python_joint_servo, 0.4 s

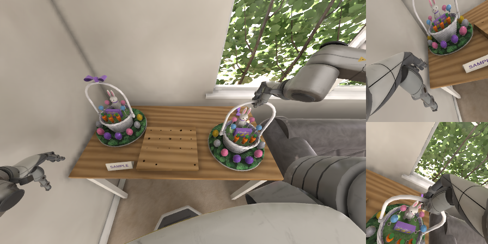R joints 113 122 -115 134 -124 59 -107, 442 -465 357, 18 -1 -98, 87 -46 17, 0, tips 17 40 135, 25 55 135, 7 54 135, -11 57 131. L joints -11 58 0 134 38 -72 35, 465 441 185, 0 0 -100, -100 0 0, 104, tips 9 10 133, 25 -112 135, 6 -113 135, -11 -113 131. Torso joints 784. Base. Head -17 49. Camera 127 -23 720, 63 -19 -75, -29 -96 0
right.servo_j([1.977, 2.135, -2.005, 2.346, -2.161, 1.036, -1.862])
right.gripper.move(0.000)
right.move_thumb(0.017, 0.040, 0.135)
right.move_index(0.025, 0.055, 0.135)
right.move_middle(0.007, 0.054, 0.135)
right.move_ring(-0.011, 0.057, 0.131)
left.servo_j([-0.198, 1.011, -0.005, 2.341, 0.659, -1.256, 0.614])
left.gripper.move(0.104)
left.move_thumb(0.009, 0.010, 0.133)
left.move_index(0.025, -0.112, 0.135)
left.move_middle(0.006, -0.113, 0.135)
left.move_ring(-0.011, -0.113, 0.131)
torso.move(0.784)
base.move(0.000, 0.000, 0.000)
head.move(-0.298, 0.851)

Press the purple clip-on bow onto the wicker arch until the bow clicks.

right.servo_j([2.004, 2.177, -1.900, 2.338, -2.035, 1.109, -1.968])
right.gripper.move(0.023)
right.move_thumb(0.015, 0.028, 0.134)
right.move_index(0.025, 0.070, 0.135)
right.move_middle(0.007, 0.071, 0.135)
right.move_ring(-0.011, 0.068, 0.131)
left.servo_j([-0.198, 1.012, -0.003, 2.343, 0.660, -1.256, 0.615])
head.move(-0.296, 0.851)
